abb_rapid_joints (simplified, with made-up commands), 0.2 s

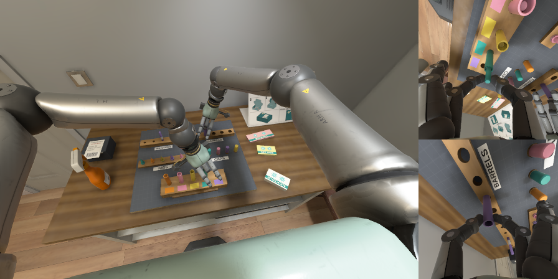R joints 93 10 -122 49 -53 31 -21, 706 -95 122, 5 25 -97, -94 33 4, 13, tips 0 -16 145, 23 89 140, 0 15 146, -23 91 138. L joints 94 17 -102 112 -64 -5 24, 435 -49 164, 5 -26 -96, 94 34 -5, 7, tips 0 13 145, 23 -78 145, 0 -12 146, -23 -78 145. Torso joints 840. Base. Camera 132 -14 712, 62 -11 -78, -17 -98 0
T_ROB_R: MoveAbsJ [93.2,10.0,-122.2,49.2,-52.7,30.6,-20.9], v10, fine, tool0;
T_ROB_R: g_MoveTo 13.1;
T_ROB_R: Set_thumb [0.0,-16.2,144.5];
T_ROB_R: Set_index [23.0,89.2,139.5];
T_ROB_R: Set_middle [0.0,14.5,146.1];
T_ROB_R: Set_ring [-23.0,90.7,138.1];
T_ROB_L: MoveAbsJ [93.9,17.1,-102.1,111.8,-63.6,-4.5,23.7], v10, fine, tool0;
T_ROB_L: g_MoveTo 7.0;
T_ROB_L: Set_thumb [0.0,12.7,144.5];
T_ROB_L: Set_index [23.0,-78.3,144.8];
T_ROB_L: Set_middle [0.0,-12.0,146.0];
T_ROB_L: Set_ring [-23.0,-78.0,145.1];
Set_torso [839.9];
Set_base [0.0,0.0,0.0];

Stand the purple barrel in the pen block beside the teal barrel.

T_ROB_R: g_MoveTo 0.0;
T_ROB_R: Set_thumb [0.0,-6.2,141.3];
T_ROB_R: Set_index [23.0,83.2,142.5];
T_ROB_R: Set_middle [0.0,-1.1,140.0];
T_ROB_R: Set_ring [-23.0,83.7,142.1];
T_ROB_L: MoveAbsJ [92.2,16.9,-103.1,110.9,-62.6,-6.1,22.5], v80, fine, tool0;
T_ROB_L: g_MoveTo 8.2;
T_ROB_L: Set_thumb [0.0,13.6,144.5];
T_ROB_L: Set_index [23.0,-79.3,144.9];
T_ROB_L: Set_middle [0.0,-12.5,145.8];
T_ROB_L: Set_ring [-23.0,-78.7,145.0];
Set_base [-0.2,0.2,0.0];
